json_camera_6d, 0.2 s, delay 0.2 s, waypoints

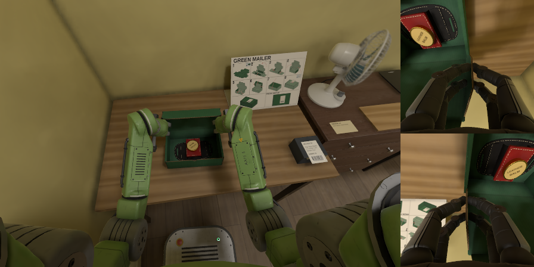R 95 -33 782, -9 4 100, -98 17 -9, 0, tips 19 -6 147, 18 6 145, -18 6 147, -18 -6 146. L -166 -18 771, 2 4 100, -100 -6 2, 0, tips 18 12 146, 18 0 144, -18 -5 146, -18 7 146. Base. Camera 817, 0 -55 -84
{"right": {"position": [0.095, -0.033, 0.782], "rotation": [0.170, 0.985, -0.026, -0.982, 0.167, -0.092], "gripper": 0.000, "thumb": [0.019, -0.006, 0.147], "index": [0.018, 0.006, 0.145], "middle": [-0.018, 0.006, 0.147], "ring": [-0.018, -0.006, 0.146]}, "left": {"position": [-0.166, -0.018, 0.771], "rotation": [-0.060, 0.997, -0.042, -0.998, -0.059, 0.022], "gripper": 0.000, "thumb": [0.018, 0.012, 0.146], "index": [0.018, 0.000, 0.144], "middle": [-0.018, -0.005, 0.146], "ring": [-0.018, 0.007, 0.146]}, "base": [0.000, 0.000, 0.000]}

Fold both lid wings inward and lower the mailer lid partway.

{"right": {"position": [0.084, -0.011, 0.784], "rotation": [-0.018, 0.989, 0.149, -1.000, -0.016, -0.015], "gripper": 0.000, "thumb": [0.018, 0.020, 0.130], "index": [0.018, -0.027, 0.123], "middle": [-0.018, -0.031, 0.120], "ring": [-0.018, 0.029, 0.121]}, "left": {"position": [-0.153, 0.004, 0.776], "rotation": [0.113, 0.982, 0.150, -0.991, 0.123, -0.057], "gripper": 0.000, "thumb": [0.018, -0.014, 0.131], "index": [0.018, 0.030, 0.122], "middle": [-0.018, 0.030, 0.120], "ring": [-0.018, -0.027, 0.123]}, "base": [0.000, 0.000, 0.000]}
